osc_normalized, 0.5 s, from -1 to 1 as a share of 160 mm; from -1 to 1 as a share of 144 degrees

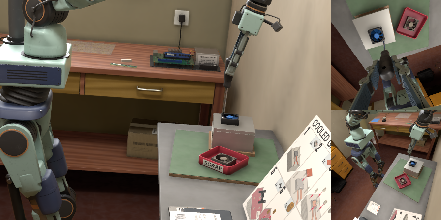R 604 -88 280, -25 5 -97, -17 -99 -1, 30. Base. Camera 226 -1705 708, 11 94 -34, 99 -8 8

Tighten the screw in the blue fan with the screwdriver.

[0.000, 0.002, -0.041, 0.000, -0.001, 0.065, 1.00, 0.000, 0.000, 0.000]
